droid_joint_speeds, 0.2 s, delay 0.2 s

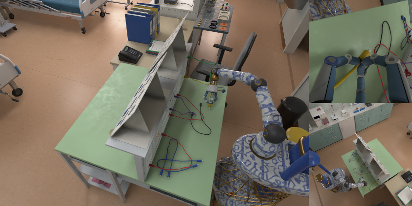R joints -104 -74 -119 63 -25 95 -61, 436 -289 42, -7 67 -74, 82 46 34, 7, tips 0 -11 133, 12 7 130, -9 6 133. Torso joints 465. Base. Camera 524 792 1185, 21 -62 -75, -95 -32 0

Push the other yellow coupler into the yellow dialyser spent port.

[0.13, 0.18, 0.11, -0.03, 0.31, -0.18, 0.58, 1.00, 0.000, 0.000, 0.000, -0.006, -0.002, 0.002, 0.000, 0.000, 0.000, 0.000, 0.000, 0.000, 0.00]
